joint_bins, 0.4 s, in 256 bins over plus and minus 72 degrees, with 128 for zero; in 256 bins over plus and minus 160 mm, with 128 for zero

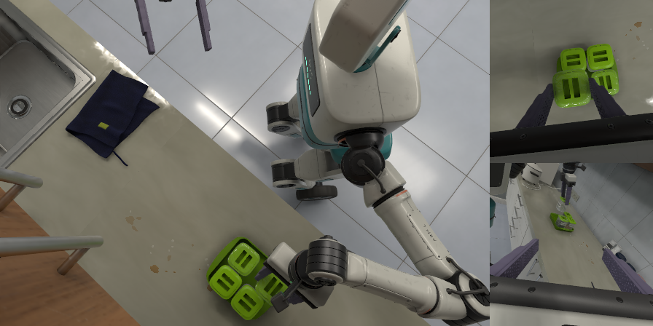R joints 61 34 -22 92 -60 88 -64, 452 -73 252, -12 95 -29, 89 23 39, 128. L joints 64 118 -32 130 -79 97 63, 273 495 164, 28 27 -92, 71 -71 0, 68. Torso joints 254. Camera 332 368 970, -2 -20 -98, -100 7 0

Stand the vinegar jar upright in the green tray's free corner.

128 128 128 128 128 128 128 255 129 129 125 129 127 126 128 116 128
